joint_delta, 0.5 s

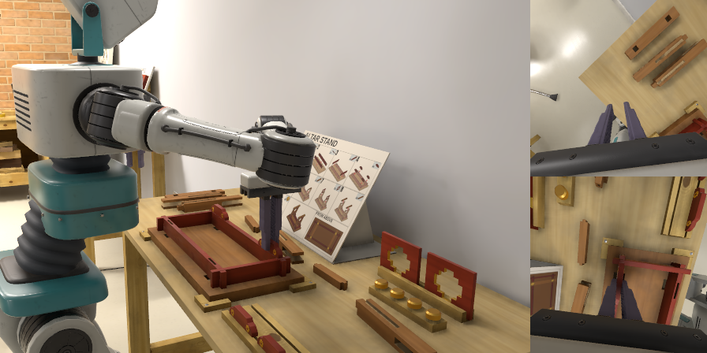R joints 74 54 -80 119 -100 92 -20, 389 -220 78, 0 0 -100, -99 11 0, 11. L joints 103 95 -95 125 -86 97 -100, 310 420 157, 0 0 -100, 76 -64 0, 25. Torso joints 338. Base. Camera -246 -1159 494, 54 81 -22, 84 -55 1

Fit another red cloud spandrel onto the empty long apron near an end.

R504500504502506505501514 B500500500
